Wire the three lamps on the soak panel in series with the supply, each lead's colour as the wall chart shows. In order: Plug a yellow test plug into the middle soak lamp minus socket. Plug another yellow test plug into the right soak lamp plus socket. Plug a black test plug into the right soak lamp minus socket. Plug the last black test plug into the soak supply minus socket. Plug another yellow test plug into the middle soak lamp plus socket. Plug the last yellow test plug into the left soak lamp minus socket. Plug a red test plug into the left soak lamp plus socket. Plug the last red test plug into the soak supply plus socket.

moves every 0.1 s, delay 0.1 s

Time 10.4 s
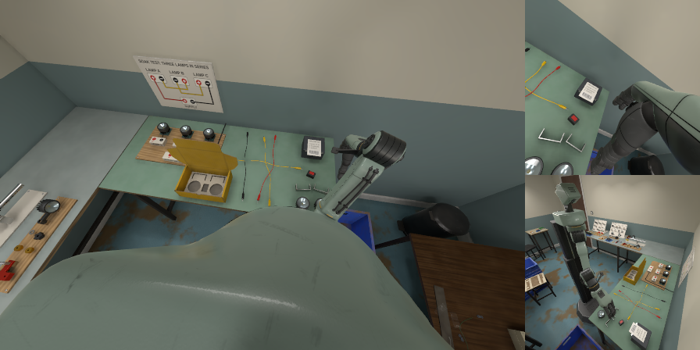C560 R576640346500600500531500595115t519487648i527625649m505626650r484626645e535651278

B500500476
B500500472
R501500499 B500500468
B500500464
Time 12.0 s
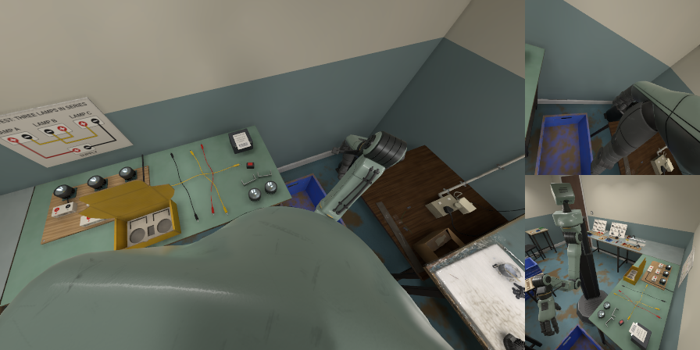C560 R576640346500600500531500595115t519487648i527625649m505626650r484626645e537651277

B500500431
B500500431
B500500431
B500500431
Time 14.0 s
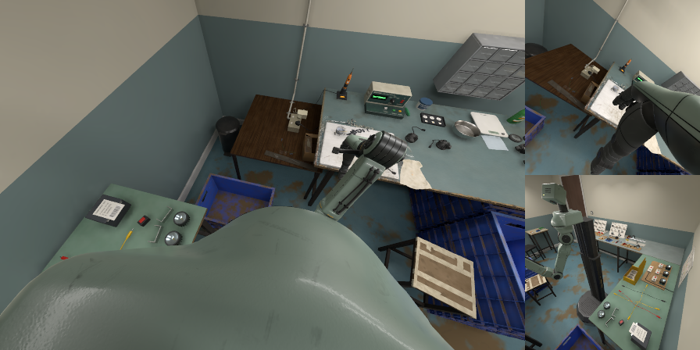C560 R576640346500600500531500595115t519487648i527625649m505626650r484626645e536651277

B500500475
B500500479
B500500484
R499500501 B500500489
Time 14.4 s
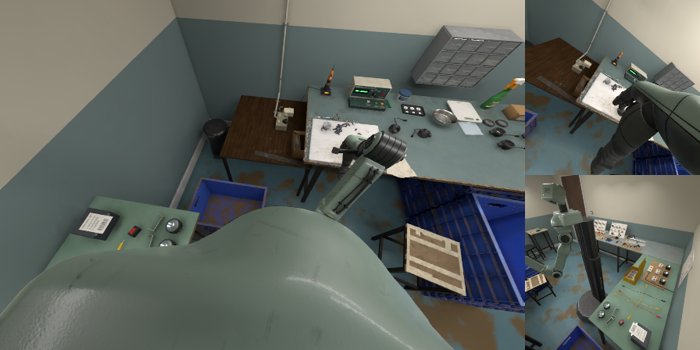C560 R576640346500600500531500595115t519487648i527625649m505626650r484626645e535651278

B500500494
B499500498
B495500500
B487500500
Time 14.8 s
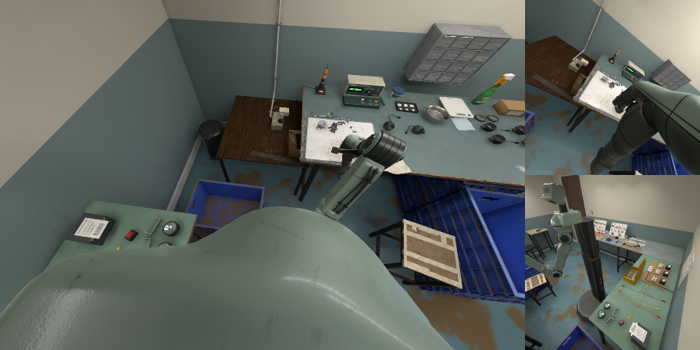C560 R576640346500600500531500595115t519487648i527625649m505626650r484626645e535651277

B478500500
B471500501
B464500501
B457500500
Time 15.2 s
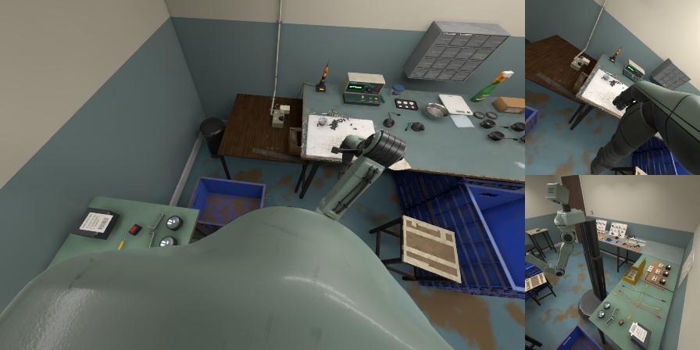C560 R576640346500600500531500595115t519487648i527625649m505626650r484626645e534651276

B452500500
B448500500
B444500500
B441500500
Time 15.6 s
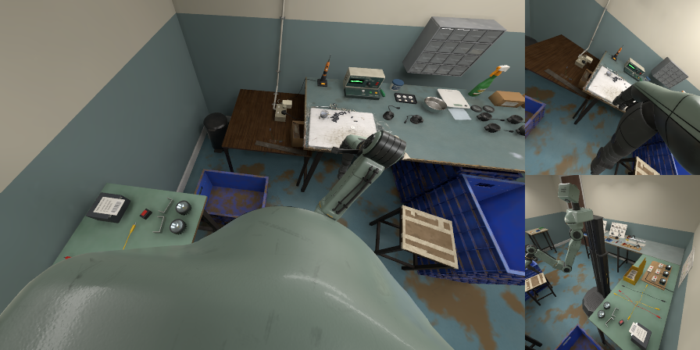C560 R576640346500600500531500595115t519487648i527625649m505626650r484626645e534651275

B439500500
B438500500
B440500500
B442500500
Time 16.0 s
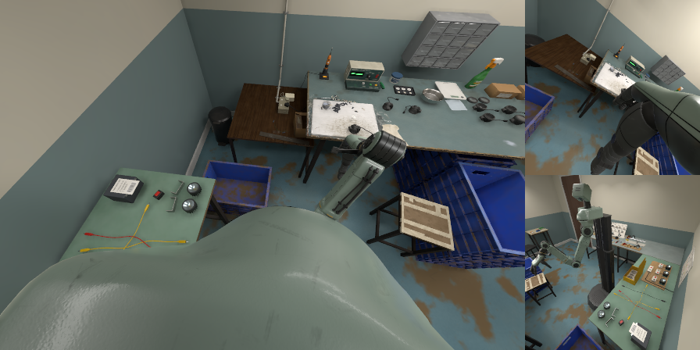C560 R576640346500600500531500595115t519487648i527625649m505626650r484626645e534651275

B445500500
B448500500
B453500500
B459500500
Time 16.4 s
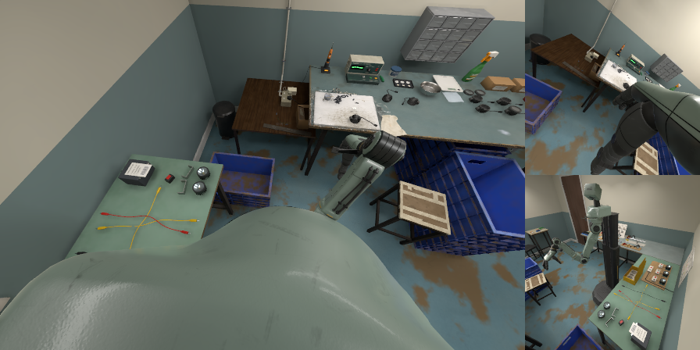C560 R576640346500600500531500595115t519487648i527625649m505626650r484626645e535651278

B466500500
B473500500
B481500500
B489500500
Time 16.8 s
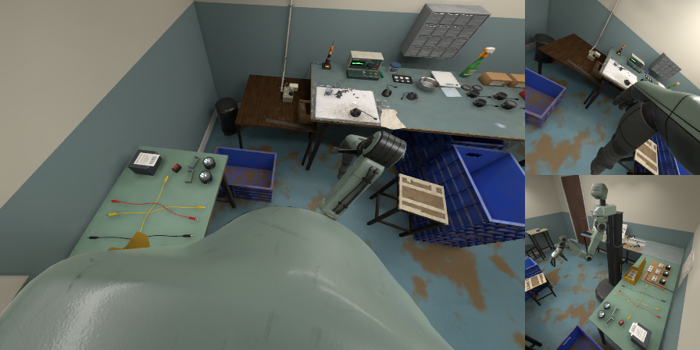C560 R576640347500600500531500595115t519487648i527625649m505626650r484626645e535651278

hold
B499500504
B500500509
B500500515
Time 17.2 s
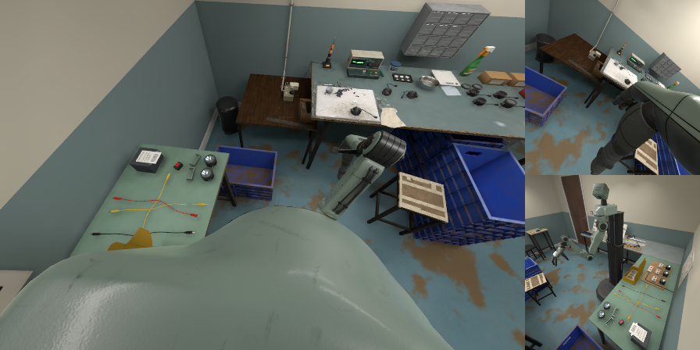C560 R576640346500600500531500595115t519487648i527625649m505626650r484626645e534651278

B500500520
B500500525
B501500530
B500500535
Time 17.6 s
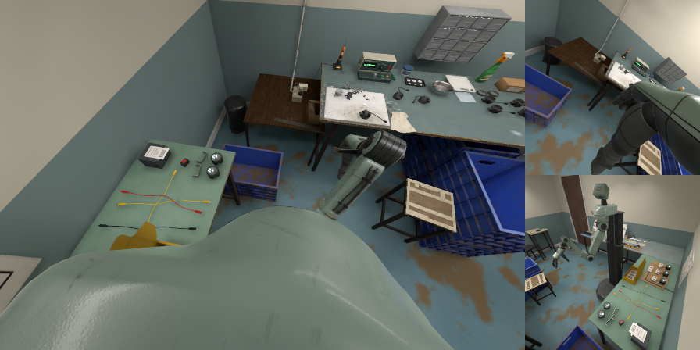C560 R576640346500600500531500595115t519487648i527625649m505626650r484626645e534651279

R499500501 B500500539
B500500544
B500500548
B500500551
